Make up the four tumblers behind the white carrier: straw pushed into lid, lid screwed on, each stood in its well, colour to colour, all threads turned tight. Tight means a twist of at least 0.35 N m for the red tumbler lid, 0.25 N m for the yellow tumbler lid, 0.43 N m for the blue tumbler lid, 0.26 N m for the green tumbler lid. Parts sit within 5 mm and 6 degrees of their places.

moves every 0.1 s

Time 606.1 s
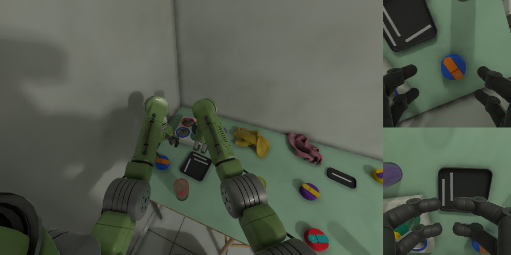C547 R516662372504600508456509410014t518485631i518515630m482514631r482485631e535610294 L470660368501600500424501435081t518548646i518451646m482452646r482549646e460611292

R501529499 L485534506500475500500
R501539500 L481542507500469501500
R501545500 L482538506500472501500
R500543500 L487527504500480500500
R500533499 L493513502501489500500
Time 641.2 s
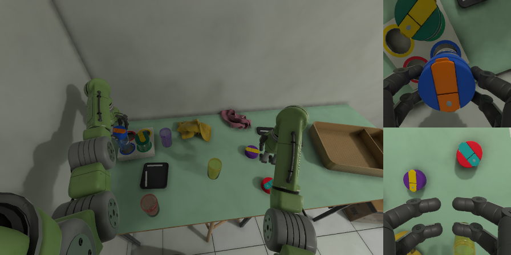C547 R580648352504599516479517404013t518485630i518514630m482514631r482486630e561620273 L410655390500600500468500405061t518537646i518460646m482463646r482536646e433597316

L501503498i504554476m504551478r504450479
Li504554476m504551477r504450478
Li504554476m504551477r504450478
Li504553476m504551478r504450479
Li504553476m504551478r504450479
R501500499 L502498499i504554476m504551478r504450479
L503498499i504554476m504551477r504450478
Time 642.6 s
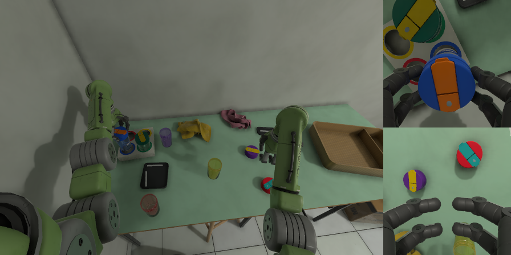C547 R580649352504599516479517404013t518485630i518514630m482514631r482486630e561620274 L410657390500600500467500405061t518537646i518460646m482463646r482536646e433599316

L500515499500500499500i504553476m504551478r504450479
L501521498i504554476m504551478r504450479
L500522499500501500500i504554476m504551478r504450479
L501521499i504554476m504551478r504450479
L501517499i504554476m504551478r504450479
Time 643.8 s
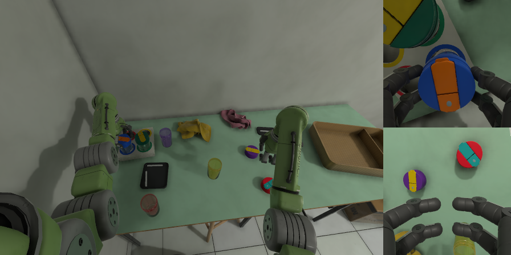C547 R580649352504599516479517404013t518485630i518514630m482514631r482486630e561620274 L410672390500600500467500406061t518537646i518460646m482463646r482536646e433604316

R501499499501504501500 Lt499482496i502527494m502526494r502475494
R501499499501511502500 Lt499500500i500500501m500500501r500500501
R501499498501522504500 L500495498t499501500i500499500m500499500r500501500
R500500498502531506500 L500490498t500501500i500499500m500499500r500501500
R500500498502531506500 L501478499t500501500i500499500m500499500r500501500
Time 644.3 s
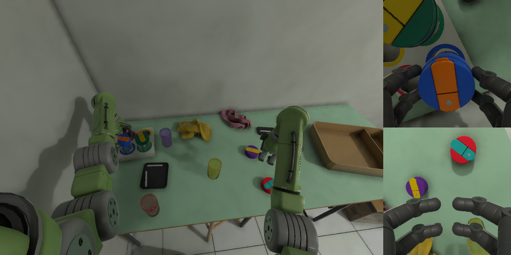C547 R580649352504598517451517414013t518485630i518514630m482514631r482486630e561619273 L410670390500600500467500406066t518540646i518458646m482460647r482539647e433603316

R501499499501525504500 L503464499t500503500i500498500m500498500r500502500
R501499499501515503500 L515461500500501500500t500509500i500492500m500491500r500510500
R501499499500506501500 L530468500500504500500t500509501i500491500r500511500
L549480500499506500500t500505501i500496500m500494500r500507500e523499499
R501500499 L564492499499508500500t500501500r500502500
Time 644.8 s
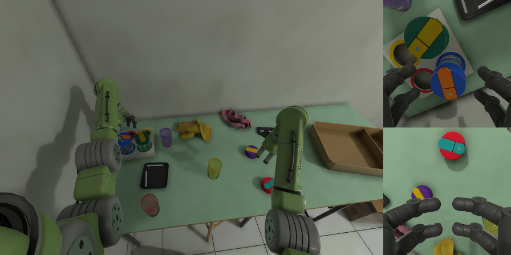C547 R581648352504598517431515429013t518485630i518514630m482514631r482486630e561617273 L418655391500600500463501407082t518549647i518450647m482452647r482548647e439599315

L573500495499510500500t500499500i500502500r500499500
L575502491500510500500
L573502487500510500500
L571502483500510499500
L569502480500510499500
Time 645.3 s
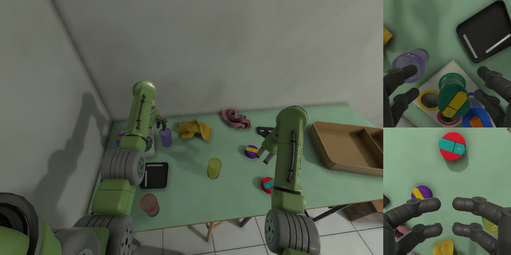C547 R580648352504599517431515429013t518485630i518514630m482514631r482486630e561617272 L455655387499600500448500415081t518548647i518451647m482452647r482548647e456603309

L566503476500510499500e527508484
L564503473499511499500e526508483
L562503470499511499500e524508483
L559502467500510500500
L557503464500510500500
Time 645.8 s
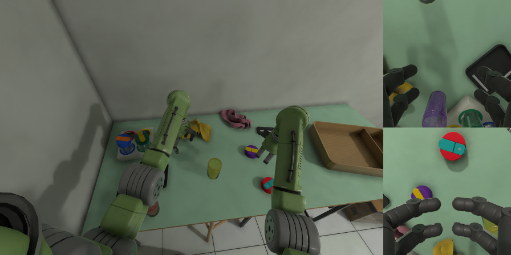C547 R580648352504599517431515429013t518485630i518514630m482514631r482486630e561617273 L493657372499600501431500427081t518548647i518451647m482452647r482548647e469607299

L554502461499510499500
L551503458499510499500
L546503457499510499500
L542502458499509500500
L532501464500508500500
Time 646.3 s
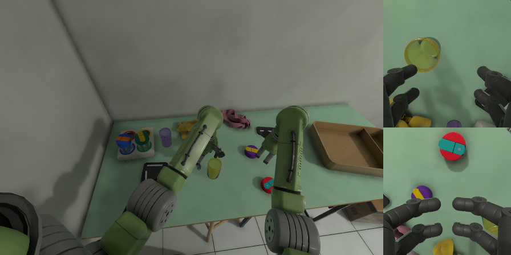C547 R580648352504599517431515429013t518485630i518514630m482514631r482486630e561617273 L519658351499600500419500441081t518548647i518451647m482452647r482548647e477609287

L521501474500506499500
L511501485
L504500494
L500500498499500500500
hold
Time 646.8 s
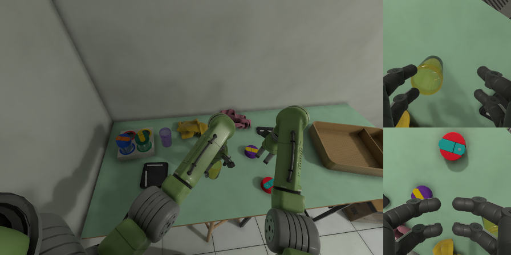C547 R580648352504598517431515429013t518485630i518514630m482514631r482486630e561617273 L525659343500600500416500445081t518548647i518451647m482452647r482548647e479609283

hold
hold
L498499499
R498498498 L497499500
L497500500
hold
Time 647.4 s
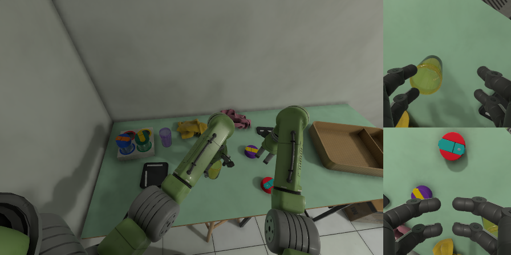C547 R580648352504598517431515429013t518485630i518514630m482514631r482486630e560617273 L524659344500600500416500445081t518548647i518451647m482452647r482548647e478609283

hold
R499499499
hold
B501495500
L499499499 B501486500
B502474500
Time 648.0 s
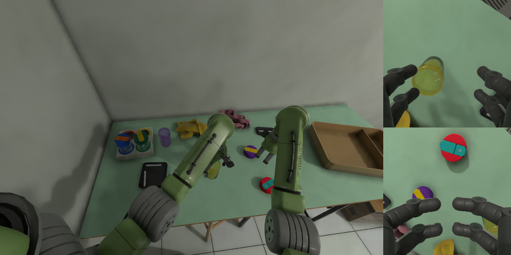C547 R581648352505598517431515429013t518485630i518514630m482514631r482486630e562617273 L525659343500600500416500445081t518548647i518451647m482452647r482548647e479609283

B503464500
B505456500
B505449500
B505444500
B506440500
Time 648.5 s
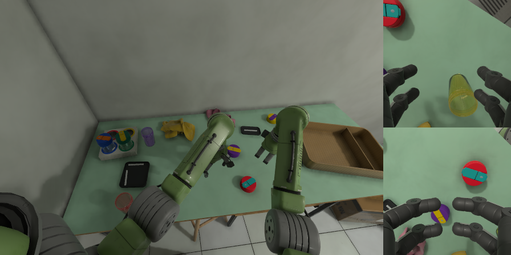C547 R580648352504599517431515429013t518485630i518514630m482514631r482486630e557617273 L524659343500600500416500445081t518548647i518451647m482452647r482548647e475609283

B506439499
B506439499
B505442500
B505445500
B505451500
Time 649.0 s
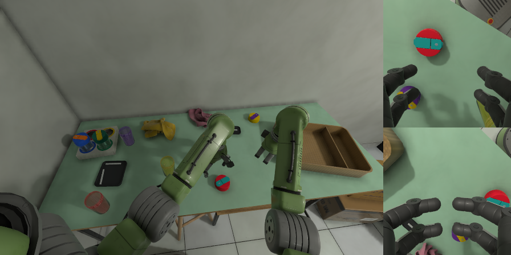C547 R580648352504599517431515429013t518485630i518514630m482514631r482486630e557617273 L524659343499600500416499445081t518548647i518451647m482452647r482548647e475609283

B504459500
B503469500
B502478500
B501489500
hold
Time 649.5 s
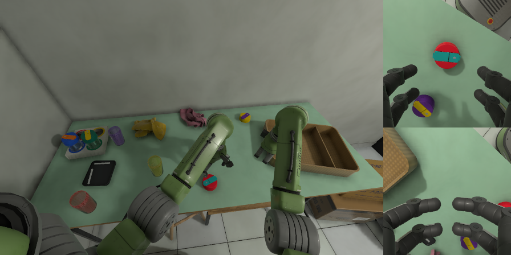C547 R579648352504599517431515429013t518485630i518514630m482514631r482486630e559617273 L523659344499600500416499445081t518548647i518451647m482452647r482548647e476609283

hold
hold
hold
hold
L501505499500493500500
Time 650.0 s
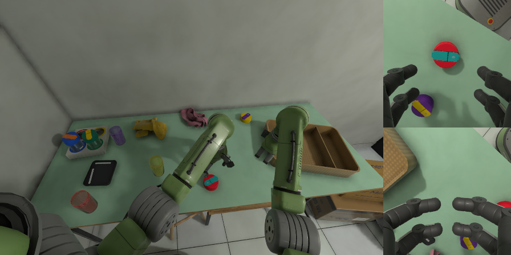C547 R580648352504598517431515429013t518485630i518514630m482514631r482486630e561617273 L524659344500600500417500445081t518548647i518451647m482452647r482548647e478609283

L500511499500485500500
L499521498500473500500
L500529498501463500500
L500534498501459500500
L501532499501460500500
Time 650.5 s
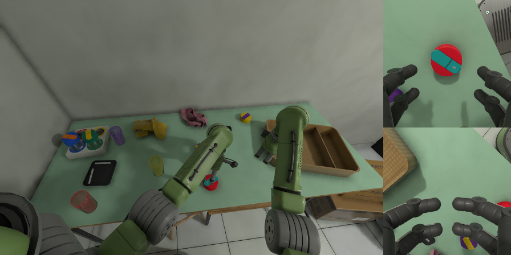C547 R580648352504598517431515429013t518485630i518514630m482514631r482486630e561617273 L525673343499600500461500408081t518548647i518451647m482452647r482548647e478612282

L501525499500468499500
L500516499500479499500
R499499499 L499507499501489500500
hold
hold
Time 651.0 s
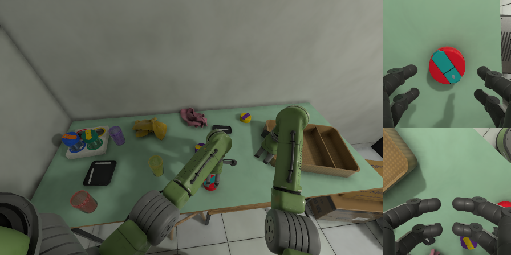C547 R580648352504598517431515429013t518485630i518514630m482514631r482486630e560617273 L525679343499600500488500401081t518548647i518451647m482452647r482548647e478614282

hold
L499506499
L499514499
L498522499500501499500
L498527499
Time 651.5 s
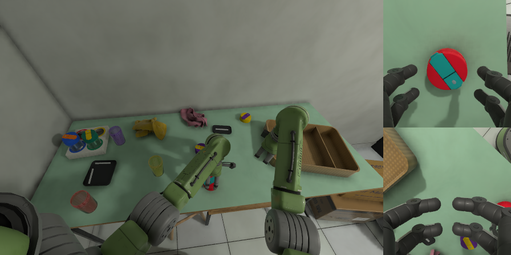C547 R580648352504598517431515429013t518485630i518514630m482514631r482486630e560617273 L525686343500600500487500401081t518548647i518451647m482452647r482548647e478616282

L498529499
L499525499
L500518499
L500511499
L499505499
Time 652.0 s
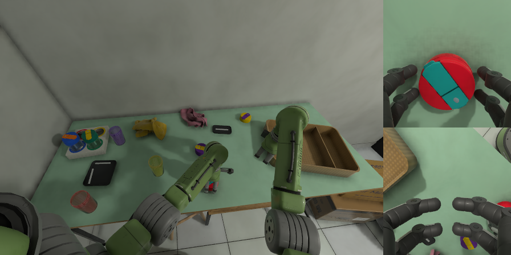C547 R580648352504598517431515429013t518485630i518514630m482514631r482486630e560617273 L525696343500600500486500401081t518548647i518451647m482452647r482548647e478620283

hold
hold
hold
Lt500495500i500506500m500505500r500495500
Lt500490500i500511500m500511500r500489500
Lt500490500i500512500m500512500r500488500
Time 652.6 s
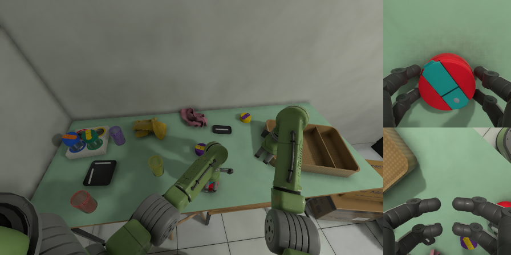C547 R580648352504598517431515429013t518485630i518514630m482514631r482486630e560617273 L525696343500600500486500401071t518544647i518456647m482456647r482544647e478620283

Lt500491500i500512500m500512500r500488500
Lt500494499i500511499m500508499r500491499
Lt500479495i500533492m500529492r500469492
Lt500464489i500551480m500548481r500451481
Lt500461486i500556475m500552477r500447476
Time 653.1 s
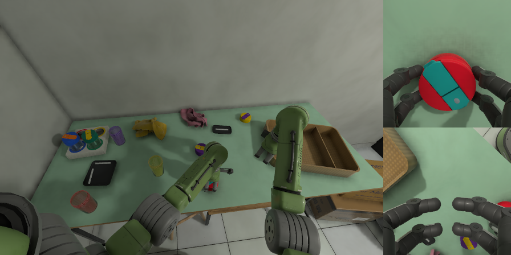C547 R580648352504598517431515429013t518485630i518514630m482514631r482486630e560617273 L525696343500600500486500401062t519539646i518460646m482463646r482537646e478620283

R504500499500502500500 L500495499
R513503499499507500500 L500489499
R529507498498513500500 L497479500500499500500r500449477
R546512497497521500500 L493468502500498500500e496493499
R558515494497526499500 L484461506501494500500
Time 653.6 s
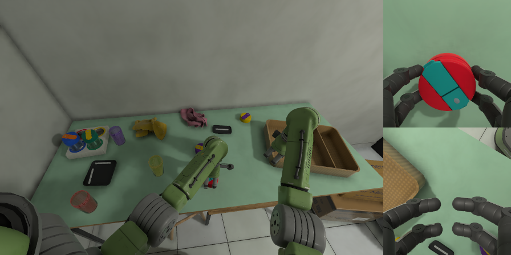C547 R595652351507599512417512446013t518485630i518514630m482514631r482486630e565616275 L523686344501600501489501401062t519538646i518460646m482463646r482537646e477618282

R564517490497529498500 L471460509502489500500
R564516485497529497500 L458462512503484499500
R562515482498529496500 L448464513504481499500
R552512482499525496500e513499502 L443465512504479499500e478496491
R538509486499518497500e515501502 L441465509504478499500
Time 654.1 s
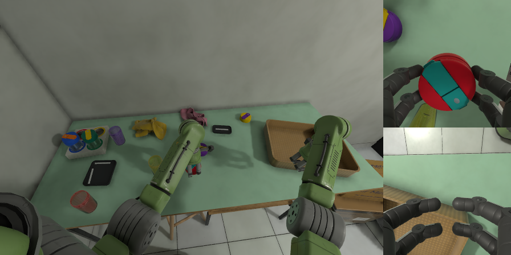C547 R626660344514599502401514490013t518485630i518514630m482514631r482486630e576615278 L499666351502600508520507402062t519538646i518460646m482463646r482537646e467614277

R522505491500510498500 L441466505504478498500
R509501496500504498500 L442467502504479498500
R501499498 L444467500504479498500
L447468497503480498500
L457474496503483498500
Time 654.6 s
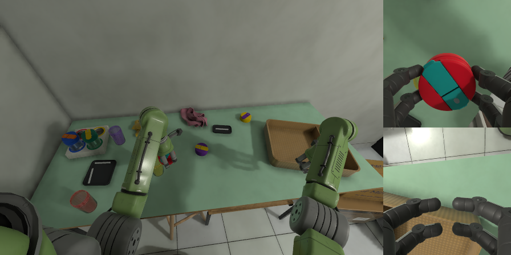C547 R630661342516599501401516496013t518485630i518514630m482514631r482486630e579615279 L472649352503599516554512417062t519538646i518460646m482463646r482537646e458611270

L469482496502488499500
L482489497501493499500
L492495498500497500500
hold
hold
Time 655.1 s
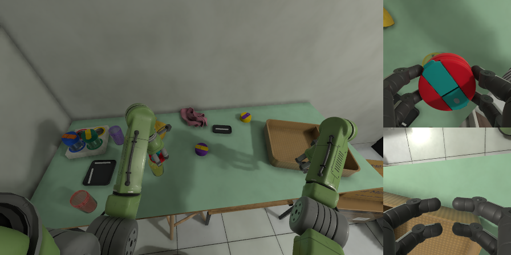C547 R630661342516599501401516496013t518485630i518514630m482514631r482486630e579615279 L465645351502599517562512422062t519538646i518460646m482463646r482537646e456612269

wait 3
R499499499
hold
hold
B500500503
Li501555475m501551477r501449477 B501500513
Li501555475m501551477r501449477 B502500528
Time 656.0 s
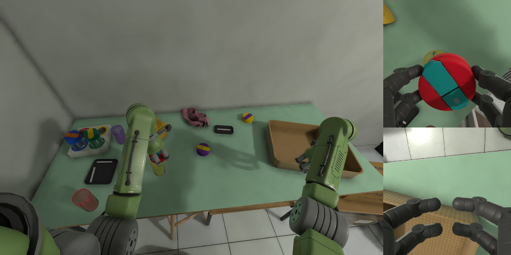C547 R630661342516599501401516496013t518485630i518514630m482514631r482486630e579615278 L465645351502599517561512422062t519538646i518460646m482463646r482537646e456612269

Li501555475m501551477r501449477 B503500544
Li501555475m501551477r501449477 B504501556
R498499500500500500500 Li501555475m501551478r501449478 B505501565
Li501555475m501551478r501449478 B506500572
Li501555475m501551477r502449477 B506500575
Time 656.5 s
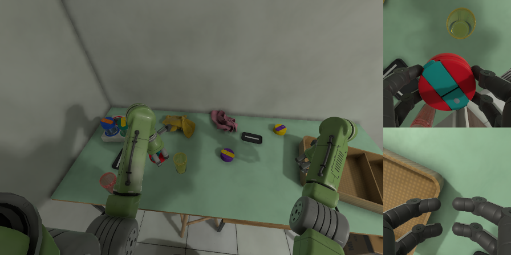C547 R630661342516599501401516496013t518485630i518514630m482514631r482486630e580615276 L465645351502599517561512422062t519538646i518460646m482463646r482537646e457612269

Li502555475m502551477r502449477 B506500575
L500499498i502555475m502551477r502449477 B505500571
Li502555475m502551478r502449478 B505500565
Li502555475m502551478r502449478 B504500555
Li502555475m502551478r502449478 B503500543
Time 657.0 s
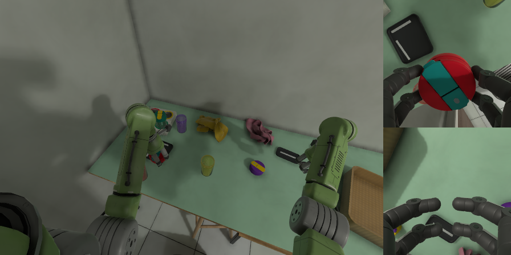C547 R630661342516599500401516496013t518485630i518514630m482514631r482486630e580615277 L465645351502599517561512422062t519538646i518460646m482463646r482537646e457612269

Li502555475m502551477r502449477 B502500529
Li502555475m502551477r502449477 B501500515
Li502555475m502551478r502449478 B501500509
Li502555475m502551478r502449478 B501499517
Li502555475m502551478r502449478 B502499532
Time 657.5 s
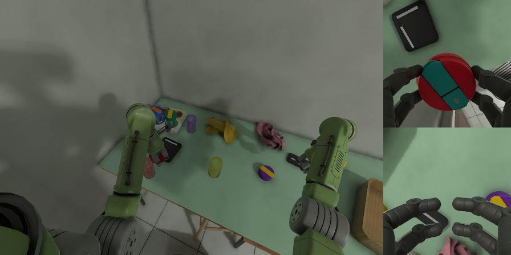C547 R630661342516599501401516496013t518485630i518514630m482514631r482486630e579615279 L465645351502599517561512422062t519538646i518460646m482463646r482537646e456612269

Li502555475m502551478r502449478 B503498547
Li502555475m502551478r502449478 B504498558
Li502555475m502551478r502449478 B505497567
Li502555475m502551478r502449478 B505498572
Li502555475m502551478r502449478 B505497575
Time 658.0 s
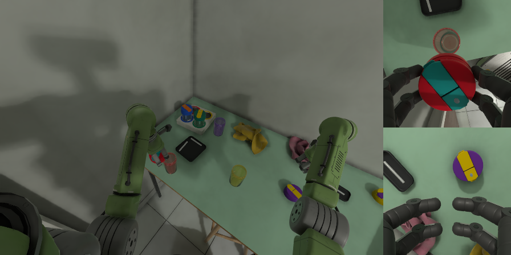C547 R630661342516599500401516496013t518485630i518514630m482514631r482486630e580615276 L465645351502599517561512422062t519538646i518460646m482463646r482537646e457612269

Li502555475m502551478r502449478 B505497574
Li502555475m502551478r502449478 B505497570
Li502555475m502551478r502449478 B504498562
Li502555475m502551478r502449478 B503498552
Li502555475m502551478r502449478 B503499539
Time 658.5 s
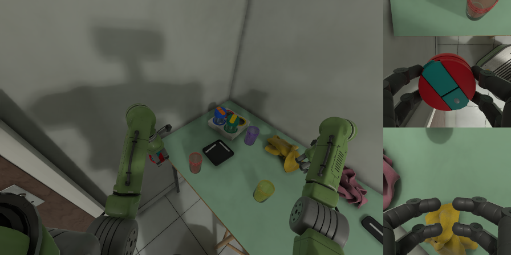C547 R630661342516599500401516496013t518485630i518514630m482514631r482486630e580615277 L465645351502599517561512422062t519538646i518460646m482463646r482537646e456612269

Li502555475m502551478r502449478 B502499524
Li502555475m503551478r503449478 B501500511
Li502555475m503551478r503449478 B500499510
Li503555475m503551478r503449478 B501499521
Lt498463487i503555474m503551477r503449477 B501497537
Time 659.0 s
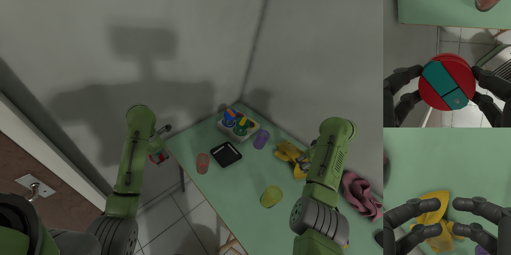C547 R630661342516599501401516496013t518485630i518514630m482514631r482486630e579615279 L465645351502599517561512422062t519538646i518460646m482463646r482537646e456612269

Li503555474m503551477r503449477 B502497551
Li503555475m503551478r503449478 B502496562
Li503555475m503551478r503449478 B503496570
Li503555475m503551478r503449478 B503495574
Li503555475m503551477r503449477 B503495575
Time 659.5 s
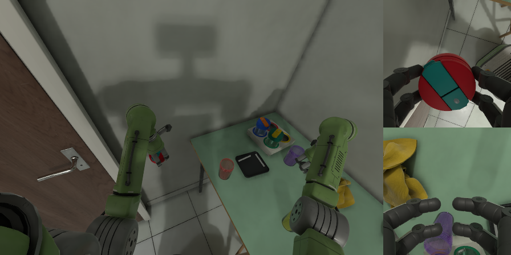C547 R630661342516599501401516496013t518485630i518514630m482514631r482486630e580615276 L465645351502599517561512422062t519538646i518460646m482463646r482537646e457612269

Li503555475m503551478r503449478 B503495573
Li503555475m503551478r503449478 B503496568
Li503555475m503551478r503449478 B502496560
Li503555475m503551478r503449478 B502497549
Li503555475m503551478r503449478 B501498535
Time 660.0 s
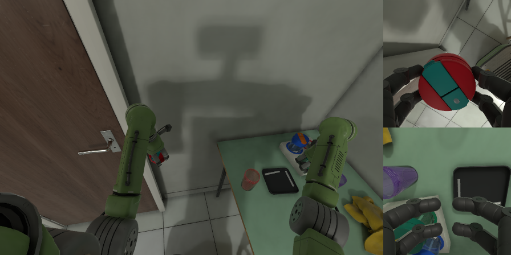C547 R630661342516599500401516496013t518485630i518514630m482514631r482486630e579615278 L465645351502599517561512422062t519538646i518460646m482463646r482537646e456612268

Li503555475m503551478r503449478 B501499520
Li503555474m503551477r503449477
Li503555474m503551477r503449477
Li503555475m503551478r503449478
Li503555475m503551478r503449478
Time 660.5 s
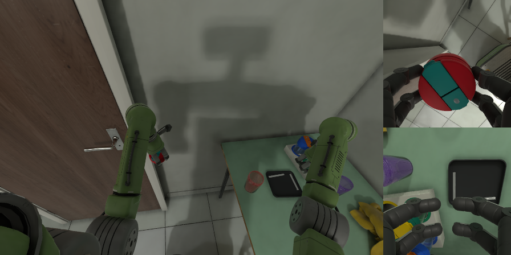C547 R630661342516599501401516496013t518485630i518514630m482514631r482486630e579615279 L465645351502599517561512422062t519538646i518460646m482463646r482537646e456612269

Li503555475m503551478r503449478
Li503555474m503551477r503449477
Li503555474m503551477r503449477
Li503555475m503551478r503449478
Li503555475m503551478r503449478
Li503555474m503551477r503449477
R499500499e500495499 Li503555474m503551477r503449477
R499505499e499498500 Li503555474m503551477r503449477e500497500
R499513499 Li503555475m503551478r503449478
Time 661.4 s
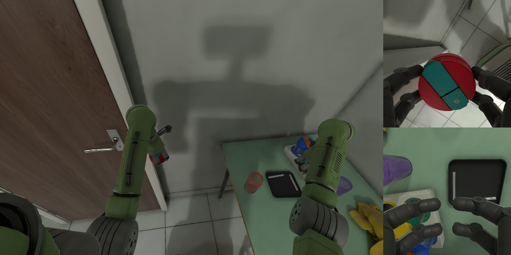C547 R630664342516599500401516496013t518485630i518514630m482514631r482486630e579616278 L465647351502599517562512422062t519538646i518460646m482463646r482537646e456612268

R499527498 Li503555475m503551478r503449478
R500536499 Li503555474m503551477r503449477
R500543499 Li503555474m503551477r503449477
R500542499 Li503555474m503551477r503449477
R500534499 Li503555474m503551477r503449477
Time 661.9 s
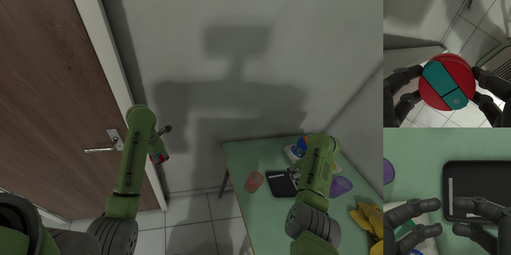C547 R630684342515599500401515496013t518485630i518514630m482514631r482486630e578622277 L465646351502599517561512422062t519538646i518460646m482463646r482537646e456612268

R500522499 Li503555474m503551477r503449477
R499510499 Li503555474m503551477r503449477
Li503555474m503551477r503449477
R499499499 Li503555474m503551477r503449477
Li503555474m503551477r503449477
Li503555474m503551477r503449477
Li503555474m503551477r503449477
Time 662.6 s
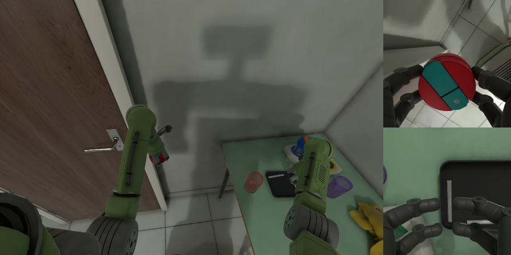C547 R630688342516599501401516496013t518485630i518514630m482514631r482486630e578624277 L465646351502599517561512422062t519538646i518460646m482463646r482537646e456612268

Li503555474m503551477r503449477
R500499499 Li503555474m503551477r503449477
Li503555474m503551477r503449477
Li503555474m503551477r503449477
Li503555474m503551477r503449477
Li503555474m503551477r503449477
R499502499 Li503555474m503551477r503449477
R499507499 Li503555474m503551477r503449477
R499514499 Li503555474m503551477r503449477
R499521499500500499500 Li503555474m503551477r503449477
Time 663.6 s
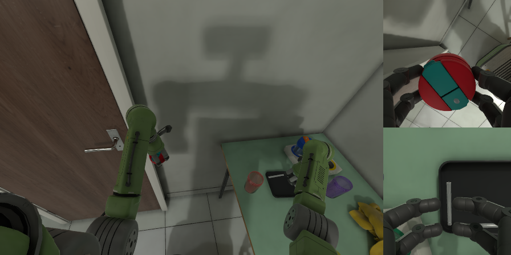C547 R630691342516599500401516496013t518485630i518514630m482514631r482486630e578625277 L465646351502599517561512422062t519538646i518460646m482463646r482537646e456612268

R498524499 Li503555474m503551477r503449477
R498520499 Li503555474m503551477r503449477
R498513499501499499500 Li503555474m503551477r503449477
R498507499 Li503555474m503551477r503449477
R497504498 Li503555474m503551477r503449477
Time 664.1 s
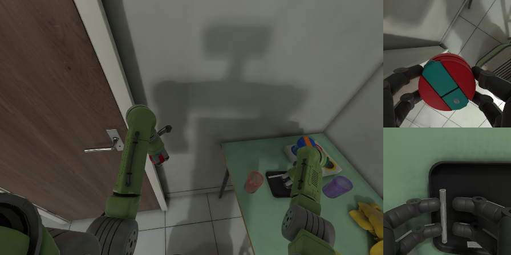C547 R629700342517599501402517495013t518485630i518514630m482514631r482486630e577627277 L465646351502599517561512422062t519538646i518460646m482463646r482537646e456612268

R495501499500501501500 Li503555474m503551477r503449477
R493501499500501502500t500500501 Li503555474m503551477r503449477
R493500499500500504500 Li503555474m503551477r503449477
R494500499500499505500 Li503555474m503551477r503449477
R496499499500500505500i500501501m500502501 Li503555474m503551477r503449477
